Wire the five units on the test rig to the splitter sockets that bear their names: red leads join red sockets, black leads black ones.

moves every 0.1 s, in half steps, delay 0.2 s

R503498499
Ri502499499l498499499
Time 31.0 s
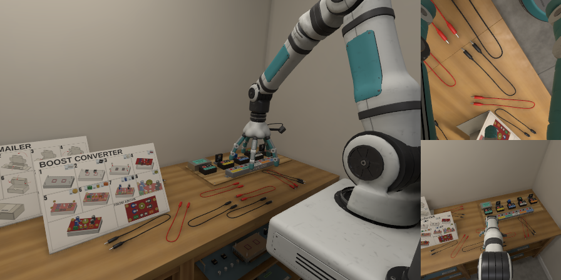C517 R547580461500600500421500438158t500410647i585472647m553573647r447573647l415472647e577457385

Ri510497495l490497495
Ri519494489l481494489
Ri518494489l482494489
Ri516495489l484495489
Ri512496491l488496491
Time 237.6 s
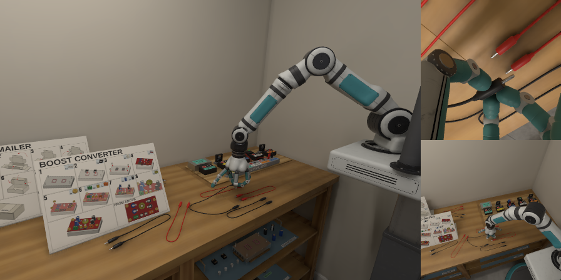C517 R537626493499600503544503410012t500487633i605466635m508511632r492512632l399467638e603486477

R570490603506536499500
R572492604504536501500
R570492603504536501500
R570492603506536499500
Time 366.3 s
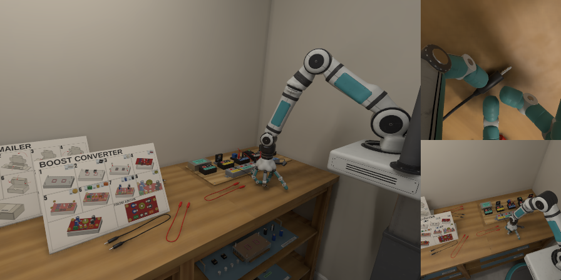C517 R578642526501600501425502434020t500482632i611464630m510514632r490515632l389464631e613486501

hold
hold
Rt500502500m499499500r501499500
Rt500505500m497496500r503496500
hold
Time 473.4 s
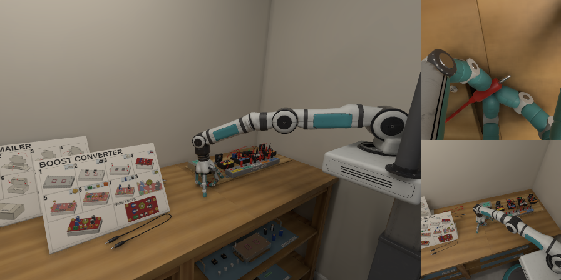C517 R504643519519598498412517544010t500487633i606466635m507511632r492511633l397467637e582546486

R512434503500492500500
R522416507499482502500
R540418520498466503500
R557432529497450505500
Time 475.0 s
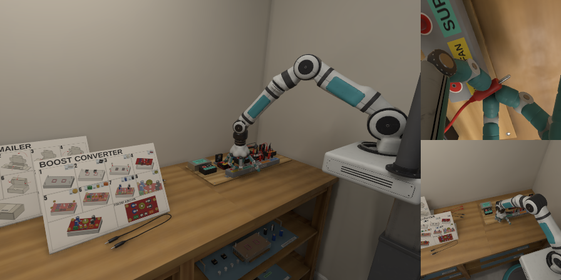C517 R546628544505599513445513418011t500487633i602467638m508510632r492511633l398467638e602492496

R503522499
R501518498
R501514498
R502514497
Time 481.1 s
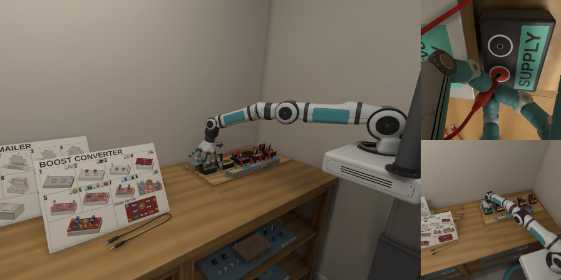C517 R495630560480598505470499405009t500488632i602467638m507509632r492511633l399467638e591540504

R510500492507500497500
R512500493507500497500
R512502493507502497500
R511500495508502498500
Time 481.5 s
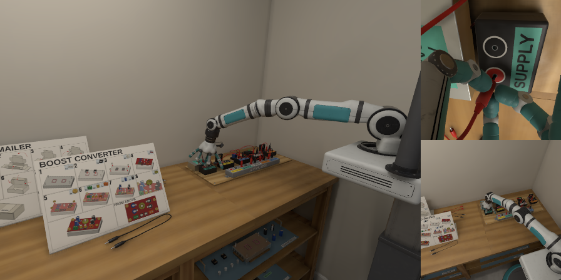C517 R497630559481598508470502405009t500488632i602467638m507509632r492511633l399467638e590535503

R508500496507500497500
R507498497
hold
hold
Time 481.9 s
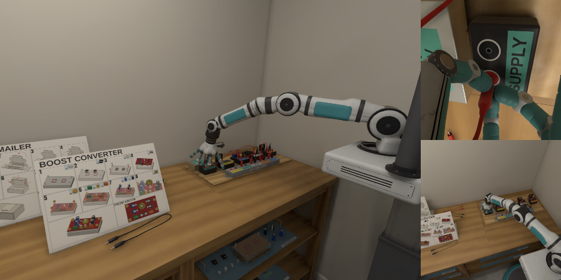C517 R498631558483598513470507405009t500488632i602467638m507509632r492511633l399467638e590530501

hold
hold
hold
R503498499
R500498500
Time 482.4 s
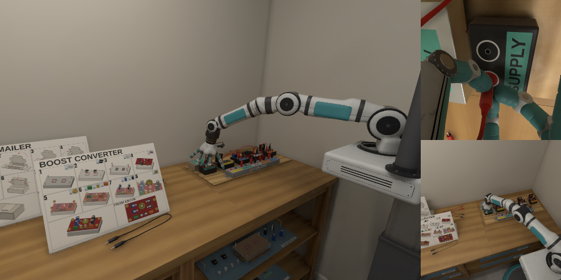C517 R498631558483598513470507405009t500488632i602467638m507509632r492511633l399467638e590530501

hold
hold
hold
R504498501t500503499m499499499r502497498l499499499
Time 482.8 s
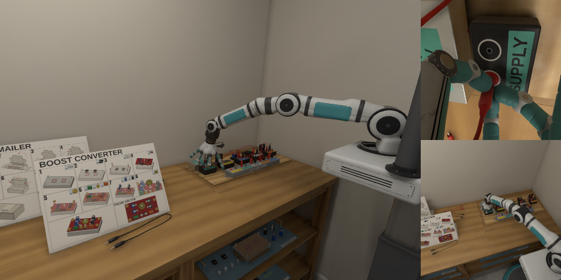C517 R498631559483598513470507405009t500488632i602467638m507509632r492511633l399467638e590531501

R505498503t500507496i499500500m496496496r504494495l500499500
R502502504t500511492i497501502m494493493r507490492l503501502
R503504502t500512490i494501503m494492492r508488490l506502504
R504506501i493502504m494492493l506502504
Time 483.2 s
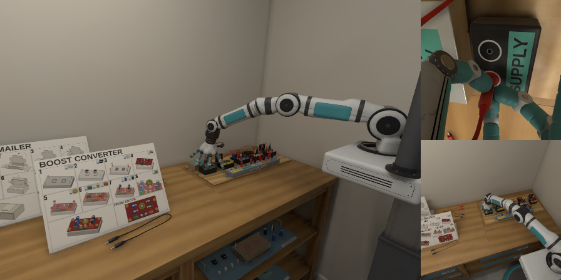C517 R498631559483598513470507405008t500489632i602467638m507508631r493511633l398467638e590531501

R506508499i493502504l506502504
R504508498i494502503m494493494l505502503
R503508499i495502503
hold
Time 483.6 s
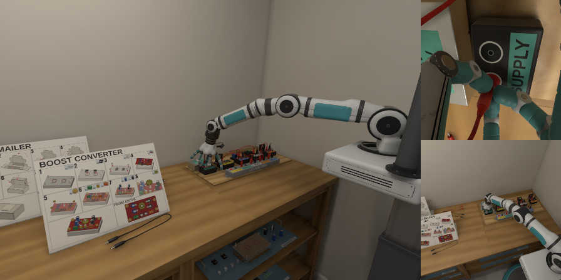C517 R498632559483598513470507405007t500489632i595469642m506508631r493511633l404469642e590532502

R504506501
Ri498501501l502501501
hold
hold
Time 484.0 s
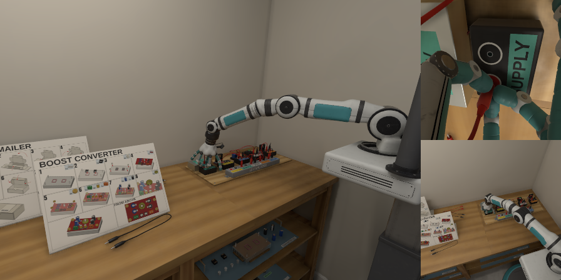C517 R498632559482598513470507405007t500489632i590471645m506508631r493511633l407470644e589533502

R504502501
R504500501t500509493m496495496r506490493l501500500
Rt500503498m498498499r502496498
Rt500499500m500501500r500501500l499500500
Rl499500500
Rt500499500m501501500r499501500
Rt500498500m501501500r499501500
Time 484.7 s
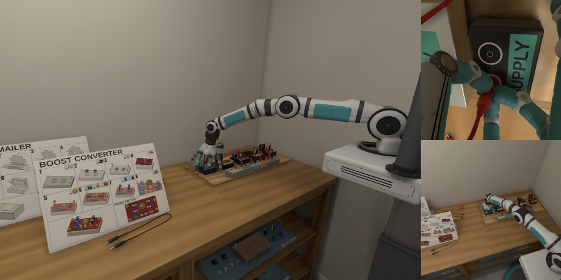C517 R498632559483598512470507405007t500489632i589471645m506508631r493511633l410471645e590533502

Rt500496500m502503500r498502500
R504496498t500495500i508497496m503505500r497504499l493498496
Rt500496500i513496492m503505501l488496492
Ri516495490m503504502r498501500l484495489
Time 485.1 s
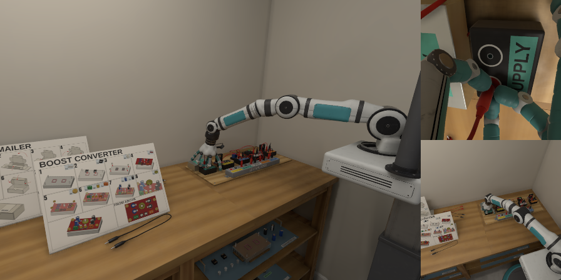C517 R498633559483598513470507405012t500486632i589471645m507509631r491513633l409471645e590533502

R503494499i513496491l486495489
R499480502i510497493r500499500l490496492
R496466502i508497494l493498494
R499462502l496499497
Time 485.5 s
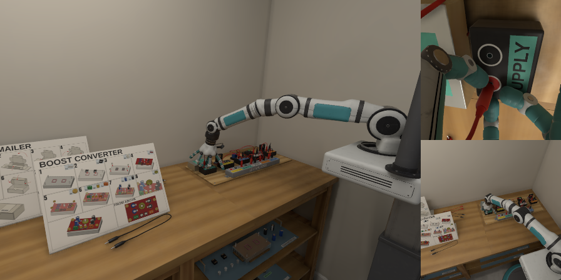C517 R498632559483598513470507405021t500482632i604466636m510514632r489516633l394466635e590533502

R503468499i503499497
R503480499
Ri502499498
Ri503499497
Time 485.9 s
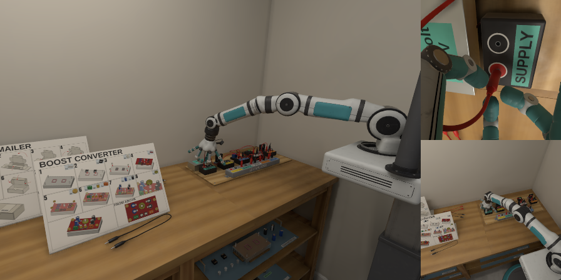C517 R497626560483598513470507405021t500482632i611464631m511515632r489515632l387464629e590529501

hold
hold
R504496501
R505496503t500501500i501499499m499499500r501499500
Rt500504500m497496500r503496500
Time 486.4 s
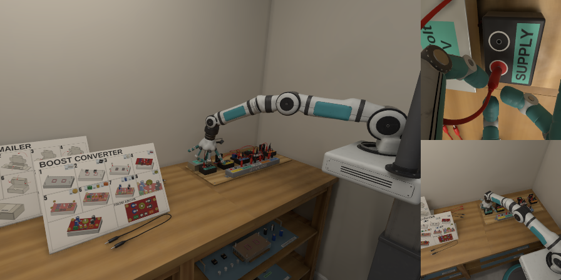C517 R497625560483598513470507405021t500482632i611464631m511515632r489515632l387464629e590529501

hold
Rt500504501i501500499m497496500r503496500
Rt500504501m497496500r503496500
Rt500504500m497496500r503496500
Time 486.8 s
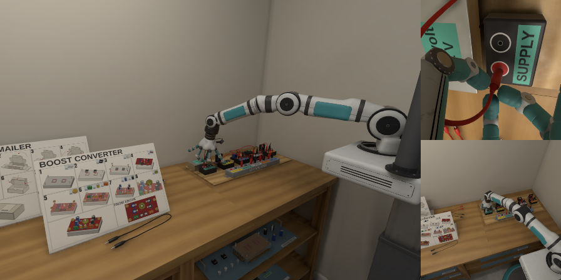C517 R497625560483598513470507405013t500486632i612463630m509512633r491512633l387464629e590530502

Rt500505500m500501500r503496500
Rt500505500m501501500r503496500
Rt500500499r504495501
Rt500502498m497497498r503497497
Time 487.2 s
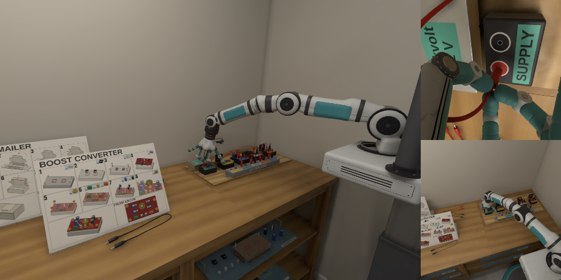C517 R497625560483598513470507405006t500490633i611464631m507510633r493508633l387464629e590530502

Rt500508493i499500500m494492494r505493492l502501502
Rt500513489i496501503m491489491r508490488l505502505
Ri494502505l507502506
R504500498t500511492i495502504m493492493r507491491l507502506
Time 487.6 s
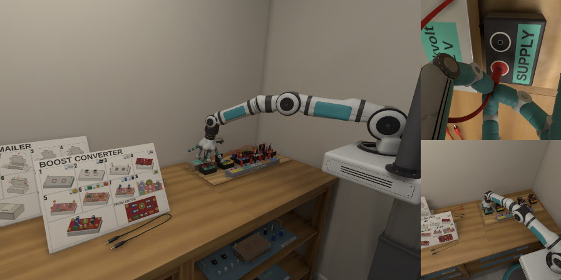C517 R497625560483598513470507405003t500491632i609464633m507508632r494507634l388464630e590530502

R502502497t500509493i497501503m494493494r507492492l506502505
R502508497t500510492i498501501r507491491l506502505
R504514498t500511490m493491492r508490490
R505522496t500513489i498501501m492491491r509489489
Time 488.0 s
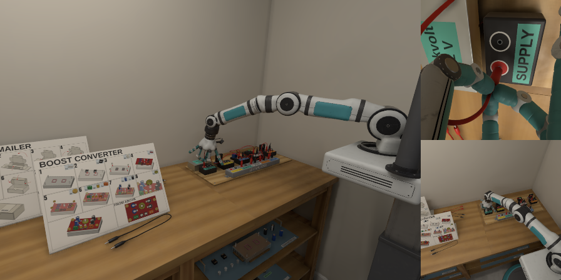C517 R496625560483598513470507405002t500492632i601467640m507508632r494507633l396466637e590530502

R505528496500500500500i495502503l502500501
R507534497i494502504
R507538497r509490490l501500501
R506532499i496501502l503501502
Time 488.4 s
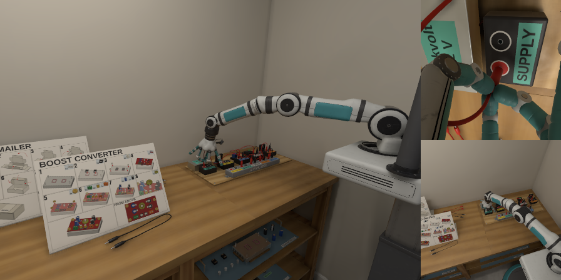C517 R496626560482597513470507405003t500492632i597469641m507508631r494507633l400468640e590531501

R506532499i499500500
Rm492490493l502501501
Ri498501500
R506528499i497501501l501500500
R506516499i496501502l503501501
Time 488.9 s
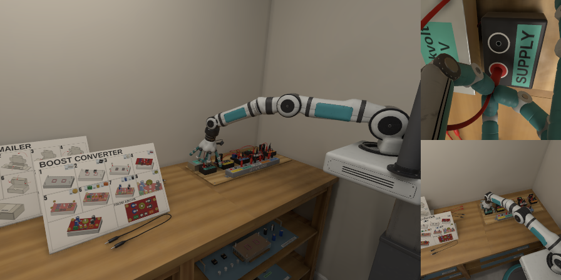C517 R496627560481597513470507405003t500492631i593470643m507508630r494507632l403469642e590532501

R506504499t500512490m492491493r509490491
R504500498t500507493i505498498m495495495r506494493l497499498
R502498497t500496498i515495491m501502499r499503498l488496492
R503494495t500489501i517495490m505508502r495508500l487496491
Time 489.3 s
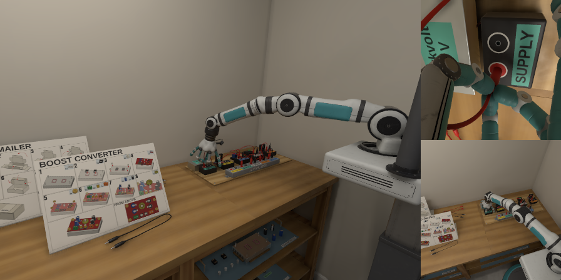C517 R496627560482598513470507405003t500492632i590471645m507508631r494507633l406469643e590531501

R502486497t500496502i513496491m500502503r499503501l488496491
R504480498t500496502i511497491m501503502r498504501l490497492
R504476498t500496501m502503501r498504501
R504466498t500492500i505498495m505507500r495507500
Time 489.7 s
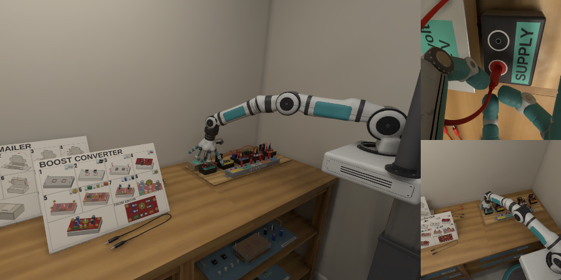C517 R496625559482598513470507405014t500485633i606466635m509512633r491512632l392465633e590529501

R504456498t500490500m507509500r494509500
R503448499t500489500m507510500r493509500
R504450501t500489501m507510501r493510501
R504462501
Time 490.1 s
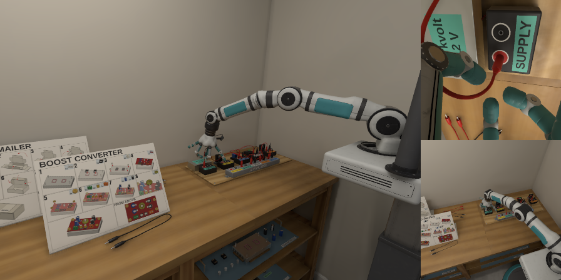C517 R496618559482598513470507405030t500477633i612463629m513518633r487519632l387463629e590524501

R504476498m503504501r497504501
R504488498
R503494499
hold
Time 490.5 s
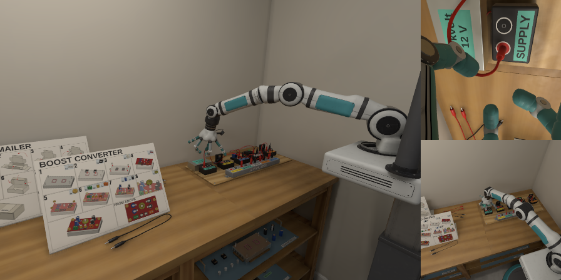C517 R496611559482598513470507405049t500467634i612463629m519526634r481526633l387463629e591519500

hold
hold
B500505500
B500515500
B500526500
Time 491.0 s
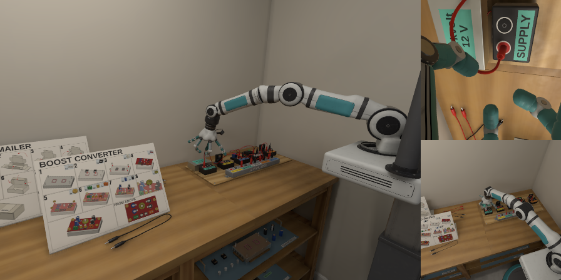C517 R496611559482598513470507405050t500467634i612463629m519527634r481526633l387463629e591519500

B500536501
B500545501
B500552500
B500557500
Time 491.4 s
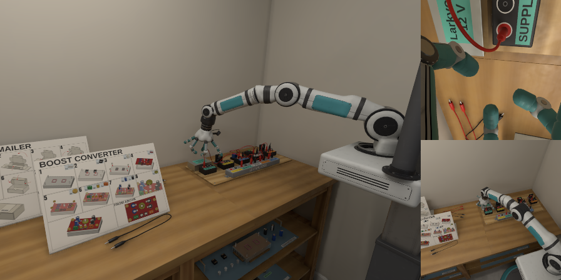C517 R489611553482598512470507405050t500467634i612463629m519527634r481526633l387463629e583520494

B500559501
B500560501
B500559501
B499556500
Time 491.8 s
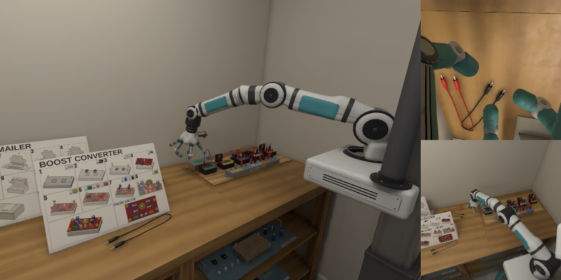C517 R469611538482598513470507405050t500467634i612463629m519527634r481526633l387463629e564520480

B499551500
B500544500
B500535501
B500526501
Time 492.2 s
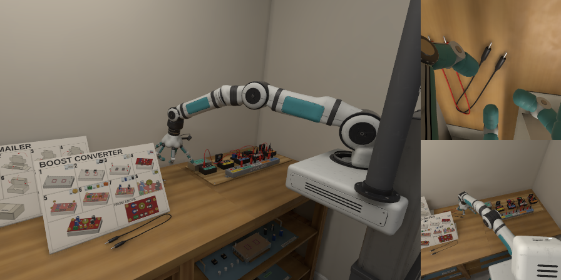C517 R450611523483598513470507405050t500467634i612463629m519527634r481526633l387463629e545519465

B500516500
R506496499
hold
hold
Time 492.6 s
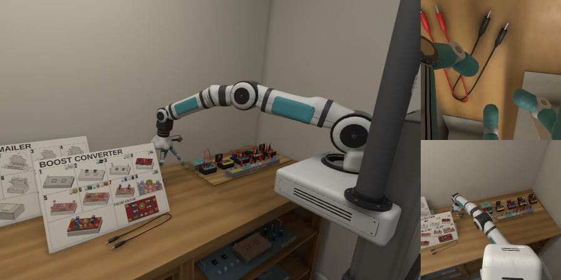C517 R440611516482598513470507405050t500467634i612463629m519527634r481526633l387463629e536519458

hold
hold
hold
hold
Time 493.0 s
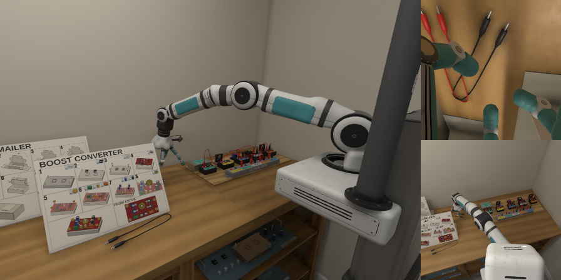C517 R441611516482598513470507405050t500467634i612463629m519527634r481526633l387463629e536519458

hold
R520500492499506502500t500501499m500499499r500499499
R537502481497512501500t500504499m498497499r503497499
R557502469496520499500t500508499m496494499r505494499
